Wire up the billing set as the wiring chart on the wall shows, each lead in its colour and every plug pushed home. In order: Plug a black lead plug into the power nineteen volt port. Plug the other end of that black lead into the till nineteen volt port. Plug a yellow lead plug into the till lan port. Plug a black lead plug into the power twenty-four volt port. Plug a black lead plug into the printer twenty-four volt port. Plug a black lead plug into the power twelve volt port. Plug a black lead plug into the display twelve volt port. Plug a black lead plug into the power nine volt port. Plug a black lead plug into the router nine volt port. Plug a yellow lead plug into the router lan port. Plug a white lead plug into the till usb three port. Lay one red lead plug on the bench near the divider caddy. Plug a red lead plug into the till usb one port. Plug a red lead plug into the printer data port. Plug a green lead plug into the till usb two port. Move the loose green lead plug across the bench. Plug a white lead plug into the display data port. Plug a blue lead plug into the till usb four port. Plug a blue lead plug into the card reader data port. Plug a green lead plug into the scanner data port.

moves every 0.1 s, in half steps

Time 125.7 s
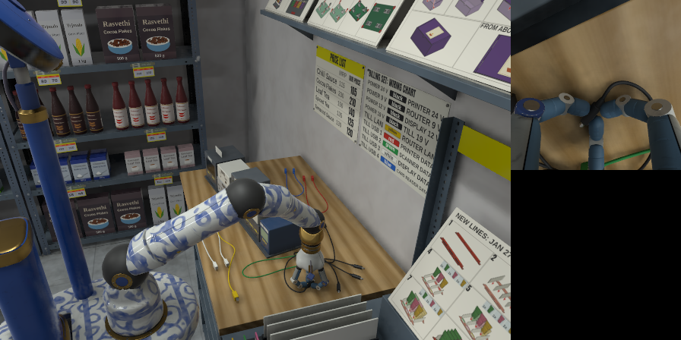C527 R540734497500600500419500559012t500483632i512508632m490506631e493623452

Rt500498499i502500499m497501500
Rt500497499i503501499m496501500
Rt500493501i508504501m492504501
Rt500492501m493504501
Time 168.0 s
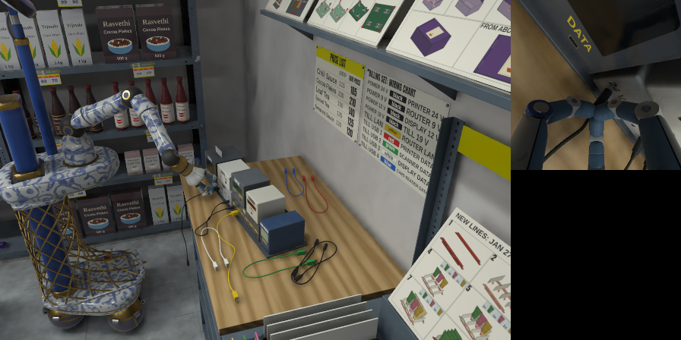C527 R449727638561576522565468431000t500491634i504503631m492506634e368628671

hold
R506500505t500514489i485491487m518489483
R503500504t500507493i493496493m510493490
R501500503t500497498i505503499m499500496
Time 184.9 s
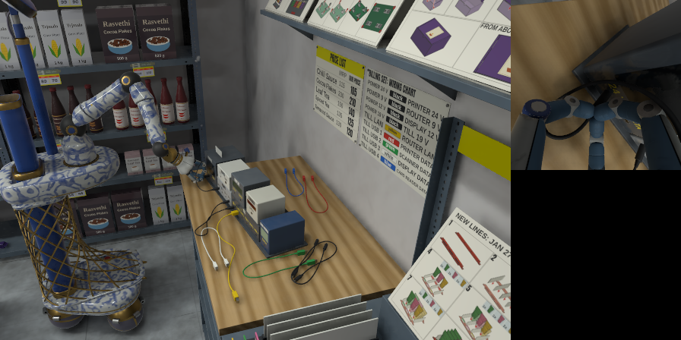C527 R435727669565572526565466432004t500489632i507503630m492506632e362617691

Rt500492501m491504501
R498494499t500497500i504503501m496502500
R496486498499500502500m499500500
R493476496496500507500t500501500
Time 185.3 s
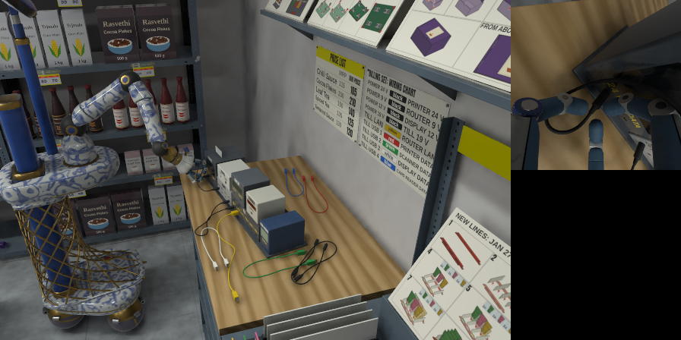C527 R435725669564572525565466432020t500482632i515509632m484509632e361616691

R491466496494500513500
R483458494494500517500
R478456489494500517500
R485470490495500511500
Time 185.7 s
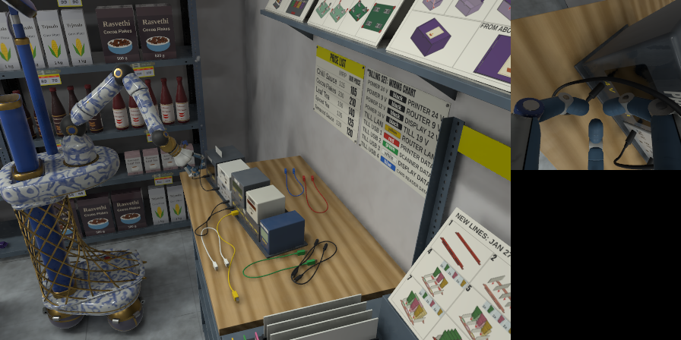C527 R431717667556580522569470434019t500482633i515509632m485509632e354608691

hold
hold
hold
hold
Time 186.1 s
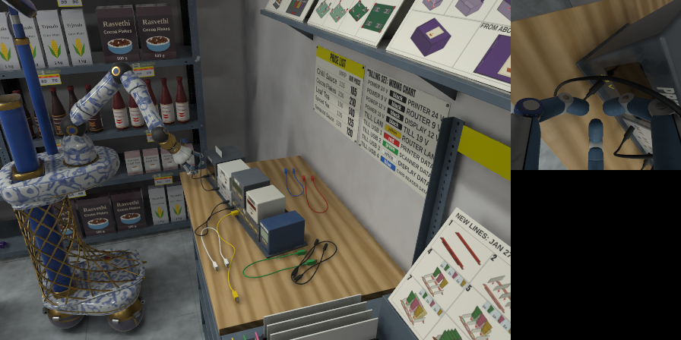C527 R430716666555581521569470434019t500482633i515509632m485509632e353607691

R506514505504496493500t500501500i499499500m501500500
R513530509507492486500
R515532505508492484500
R512526504506494483500
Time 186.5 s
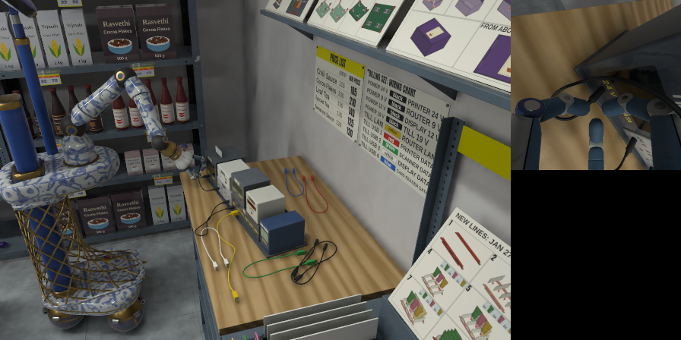C527 R433721668561574528569467436018t500483633i514508632m485509632e358611689

R509526504504496487500
R507528504504498493500
R505524503
R504518502
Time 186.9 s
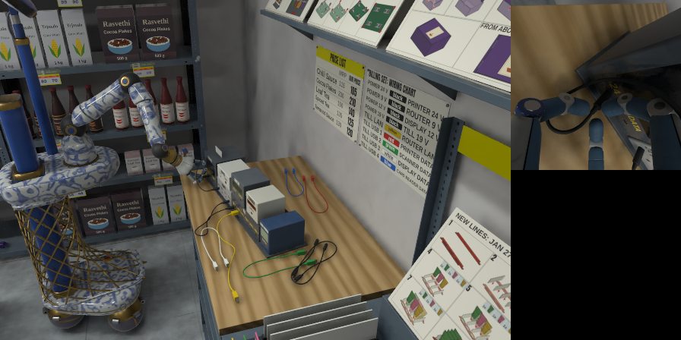C527 R435727669564571530569465436017t500483633i514508632m486509632e362617687

R502510501
hold
hold
R498500499t500503500i498499500m502498500
R498502499t500505500i496498500m504497500
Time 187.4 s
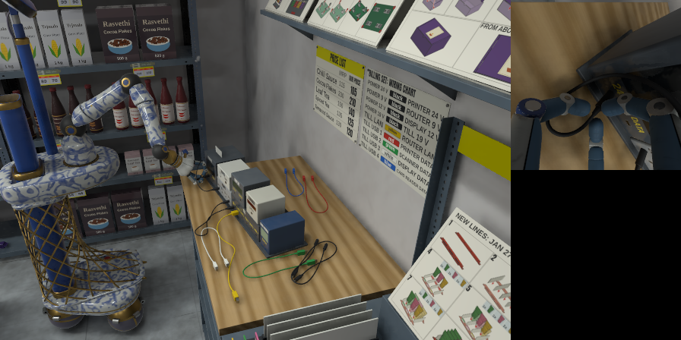C527 R435728669564571530569465436015t500485633i514508633m486508632e363618687

R498502499i500500501
R498504499t500505500i501500500m504498500
Rt500504500m504498500
Rt500505500m504498500
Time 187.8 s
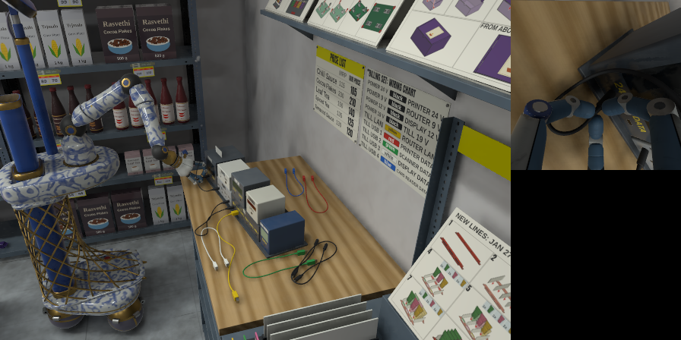C527 R434728669564571530569465436010t500490633i515508633m490506633e363618687

Rt500500499m504497500
Rt500499500m505497500
R502498501
R505496503t500505497i495498497m505498496
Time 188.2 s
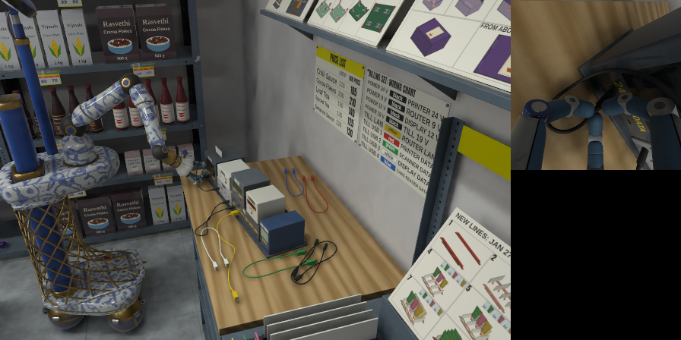C527 R434728669564571530569465436008t500489633i515508633m492504634e363618687

R509494504
R513492506
R513494506
R512498508i498499499
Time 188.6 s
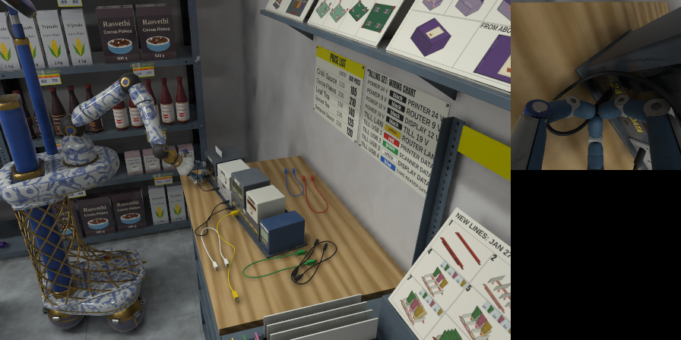C527 R435727669564571530569465436005t500490632i510506630m492504632e363618687

R513502511t500505498i498499499m506497497
R513500509m507497496
R513496509t500506498i498499499
Rt500506497i498498498m508496495
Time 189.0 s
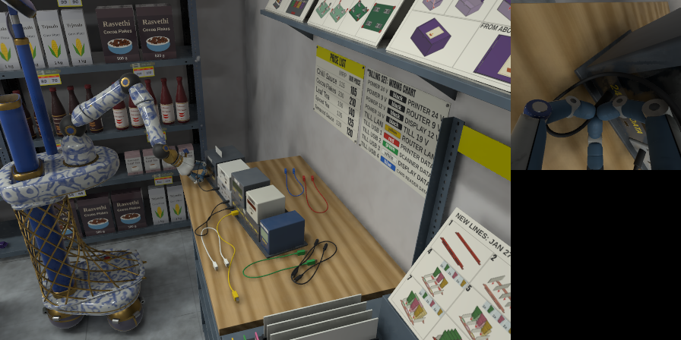C527 R435727669564571530569465436004t500490632i509505629m491504632e363618688

R513500506
Rt500508496i497498498m510496494
Rt500508496m511495494
hold
Rt500509495i497498498m512494493
hold
R505500503t500505497i499500500m508497495
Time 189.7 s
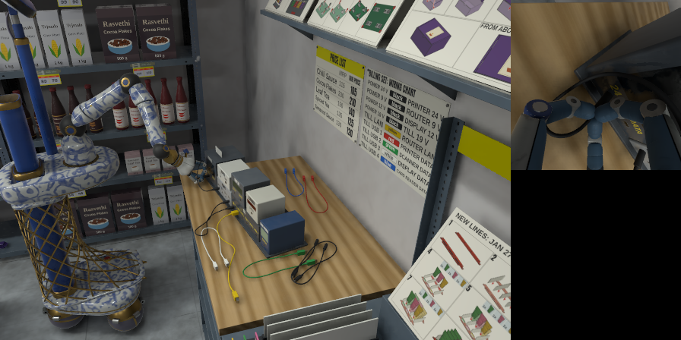C527 R436727669564571530569465436002t500491632i507504628m491504631e363618688

R500500500t500497499i505503503m500501499
R498500499t500492501i508505505m495505501
R498498499t500492501i508505504m494505501
Rt500494501m494505501
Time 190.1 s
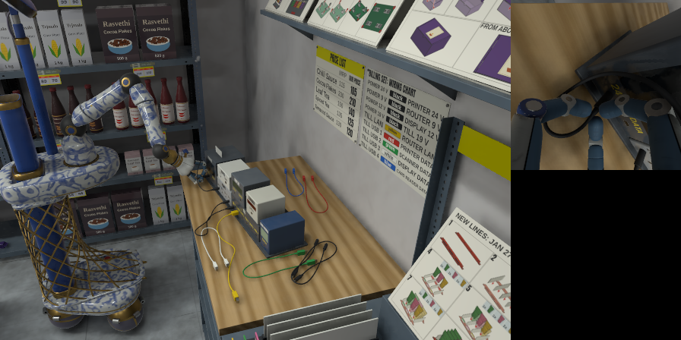C527 R435727669564571530569465436014t500484632i513507631m487507632e363618687

Rt500498500m497502501
R498496499
R495488497499498502500
R488474496496498507500
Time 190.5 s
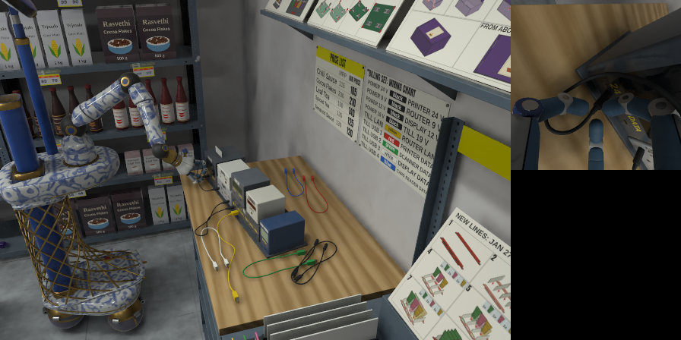C527 R434726669564571530569465437020t500482632i515509632m484509633e362617687

R485464495493500514500
R483460494491500518500e470464516
R484462492491500518500
R491478496494500513500
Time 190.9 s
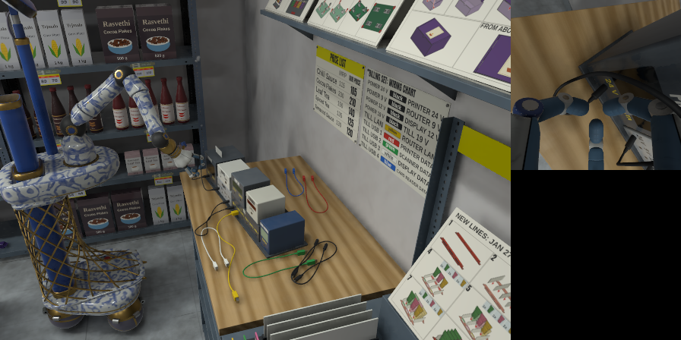C527 R431718667555579526573469439020t500482632i515509632m484509633e356609690

R496492498
hold
Ri500500501
R498500499499500502500
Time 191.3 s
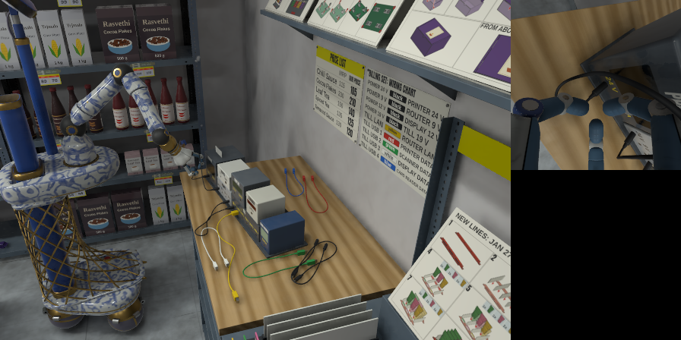C527 R430717667553581525574470439020t500482632i515509632m484509633e355608690

R490500493496500512500
R481500484492500521500
R478500480488500523500
R478502482488500525500
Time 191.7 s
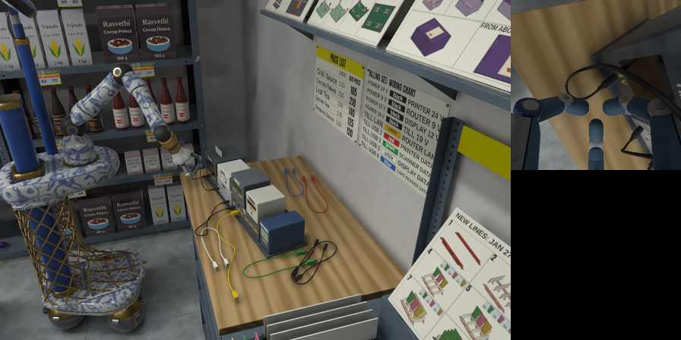C527 R427717664545587522576476440020t500482632i515509633m484509633e355608692

R478502482488500525500
R476500481488500525500
R476500481488500525500
R474502480487500527500
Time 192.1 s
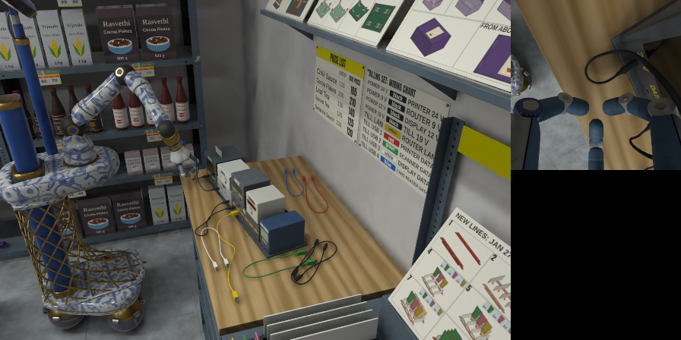C527 R421718659526596512580486442020t500482632i515509633m484509633e356611697

R476502481487500527500
R477502484488500523500
R485500490493500514500
hold
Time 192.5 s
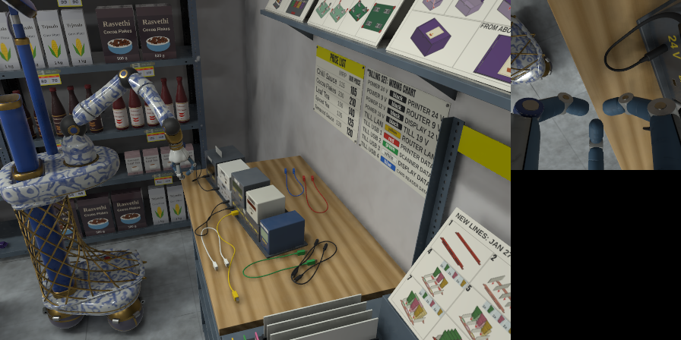C527 R416718656510599505582494443020t500482632i515509633m484509633e358615700

hold
R500500500
hold
R498500499
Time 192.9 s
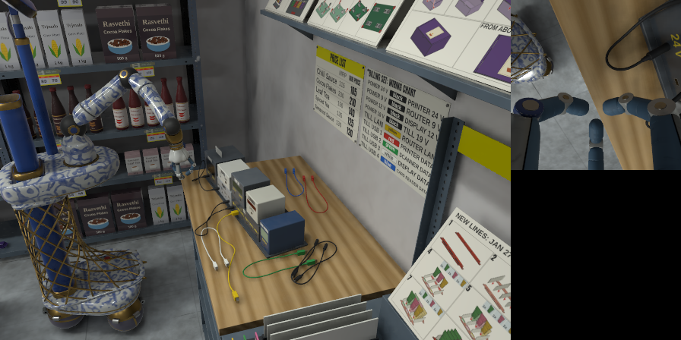C527 R416718656510599505582495443020t500482632i515509633m484509633e358615701

R471500486e493492501
R439500470
R423498462
R419500460
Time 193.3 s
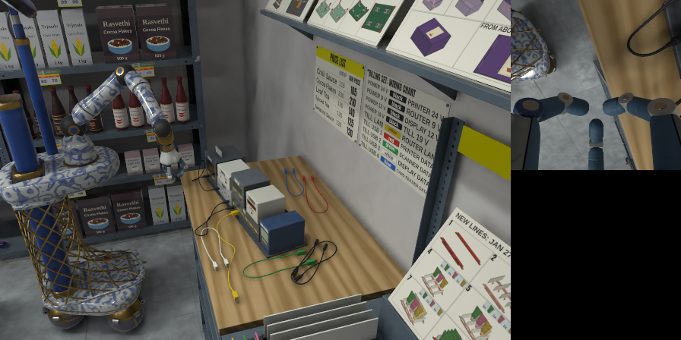C527 R404718650510599505582494443020t500482632i515509633m484509633e354610699

R419500460
R419500460e479472479
R419500460e482476478
R421500461e482476473
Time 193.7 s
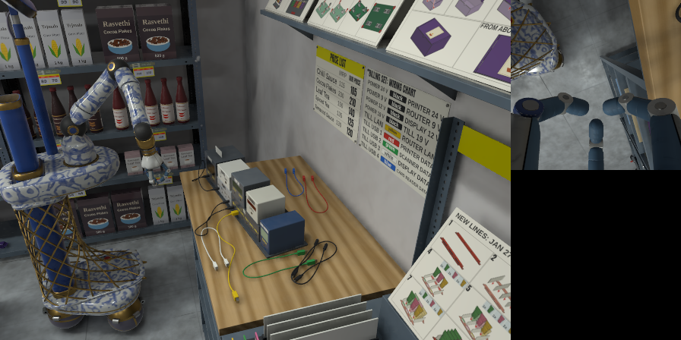C527 R386718642510599505582494443020t500482632i515509633m484509633e349603693

R445500475
hold
R498500499
hold
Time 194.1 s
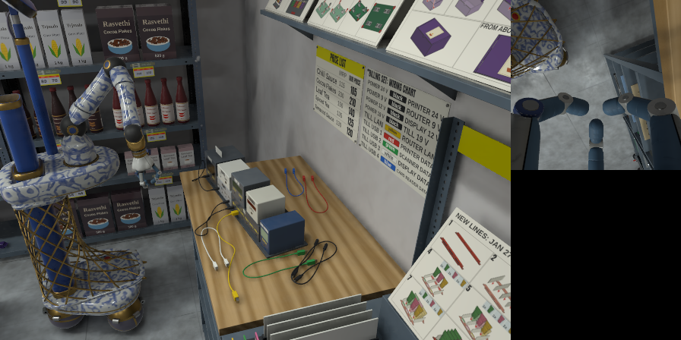C527 R379718639510599505582495443020t500482632i515509633m484509633e348601690

hold
hold
hold
B501495500
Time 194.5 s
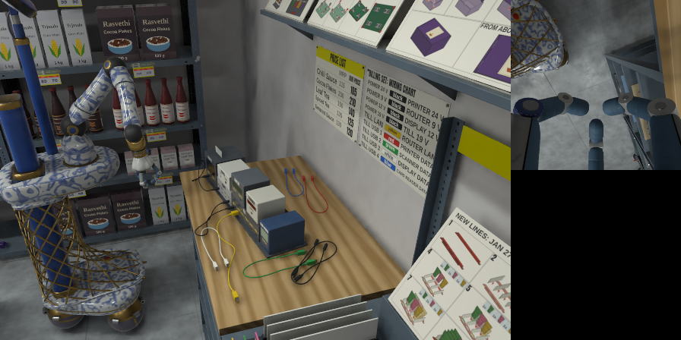C527 R379718639509599505582495443020t500482632i515509633m484509633e348601690

B503488500
B505481500
B507475500
B509469500
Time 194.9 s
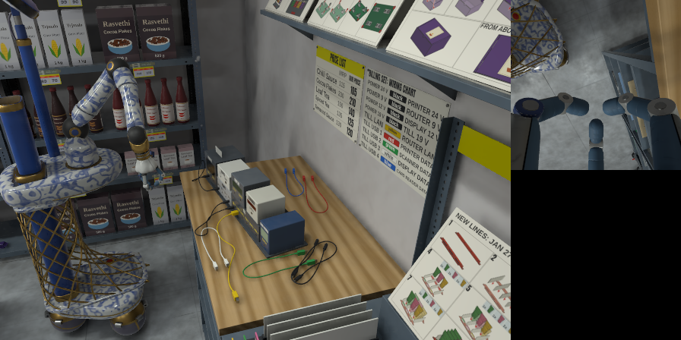C527 R385718633509599505582495443020t500482632i515509633m484509633e353601684

B510463500
B512457500
B513451500
B514446500
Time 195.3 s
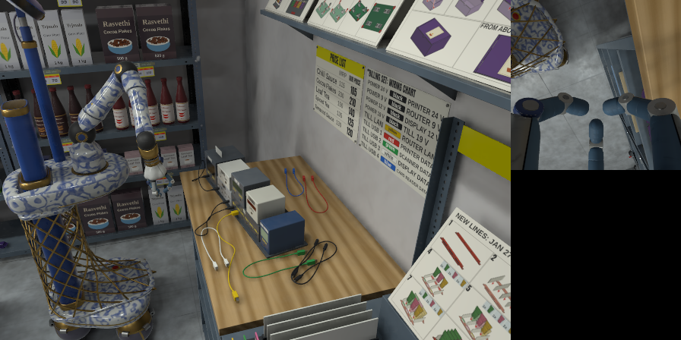C527 R399718616509599505582495443020t500482632i515509633m484509633e366601670

R501500498 B515443500
B516440500
B517437500
B518434500
